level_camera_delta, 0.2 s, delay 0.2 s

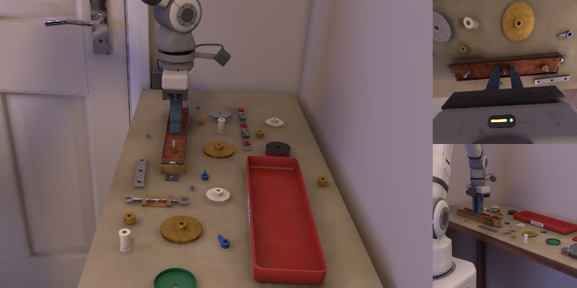R -62 402 845, 0 100 0, 2 0 -100, 22. Base. Camera 444, 2 47 89, 100 -5 0

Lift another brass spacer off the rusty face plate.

R500500500500500500478 B500500500
